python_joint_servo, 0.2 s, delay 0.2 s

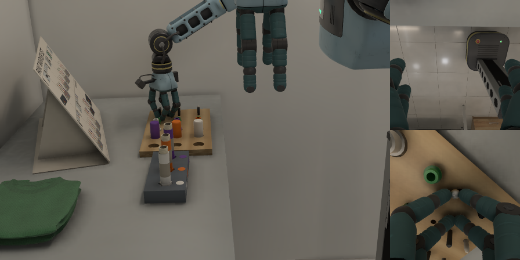R joints 72 58 -102 68 -88 61 -119, 497 -434 33, 0 0 -100, 64 -77 0, 8, tips 19 -12 131, 19 12 131, -19 6 131, -19 -7 130. L joints 114 97 -83 132 -70 115 -51, 292 360 377, 0 0 -100, 0 -100 0, 112, tips 19 66 131, 19 -66 131, -19 -66 131, -19 66 131. Torso joints 791. Base. Camera 362 1048 560, 3 -93 -37, -100 -2 -4
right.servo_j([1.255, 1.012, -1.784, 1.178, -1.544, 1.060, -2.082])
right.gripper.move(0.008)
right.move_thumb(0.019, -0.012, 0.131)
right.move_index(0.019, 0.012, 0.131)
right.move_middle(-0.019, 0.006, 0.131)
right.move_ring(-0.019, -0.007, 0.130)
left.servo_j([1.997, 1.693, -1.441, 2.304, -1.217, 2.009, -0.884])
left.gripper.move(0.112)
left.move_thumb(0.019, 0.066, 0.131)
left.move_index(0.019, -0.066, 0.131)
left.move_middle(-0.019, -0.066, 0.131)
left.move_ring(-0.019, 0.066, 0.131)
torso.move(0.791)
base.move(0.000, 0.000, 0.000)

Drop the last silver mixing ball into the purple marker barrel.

right.servo_j([1.313, 1.066, -1.774, 1.271, -1.564, 1.123, -2.044])
right.gripper.move(0.000)
right.move_thumb(0.019, -0.009, 0.130)
right.move_index(0.019, 0.009, 0.130)
right.move_middle(-0.019, 0.003, 0.129)
right.move_ring(-0.019, -0.005, 0.129)
left.servo_j([1.998, 1.694, -1.440, 2.304, -1.217, 2.009, -0.884])
